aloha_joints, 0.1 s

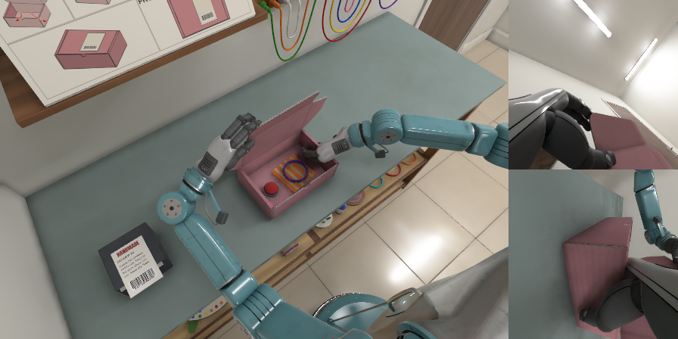R joints 65 25 -71 88 64 -35 -67, 592 15 826, 70 19 -69, -26 97 0, 4, tips 14 36 124, 21 54 125, 4 54 125. L joints 37 16 14 82 119 -77 -76, 564 209 1034, 41 -89 -20, -1 22 -98, 48, tips 17 -16 125, 20 -80 126, 4 -78 126. Torso joints 241. Base. Camera 191 355 1547, 48 -19 -86, -40 -92 -2
[0.653, 0.272, 0.252, 1.438, 2.085, -1.339, -1.334, 0.50, 0.017, -0.016, 0.125, 0.020, -0.080, 0.126, 0.004, -0.078, 0.126, 1.135, 0.429, -1.232, 1.536, 1.112, -0.612, -1.164, 0.04, 0.014, 0.036, 0.124, 0.021, 0.054, 0.125, 0.004, 0.054, 0.125, 0.241, 0.000, 0.000, 0.000]

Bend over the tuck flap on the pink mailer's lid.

[0.754, 0.288, 0.233, 1.275, 2.120, -1.595, -1.629, 0.49, 0.016, -0.016, 0.125, 0.022, -0.077, 0.125, 0.004, -0.078, 0.126, 1.146, 0.428, -1.243, 1.512, 1.191, -0.608, -1.244, 0.00, 0.018, 0.059, 0.115, 0.020, 0.042, 0.120, 0.005, 0.047, 0.122, 0.241, 0.000, 0.000, 0.000]
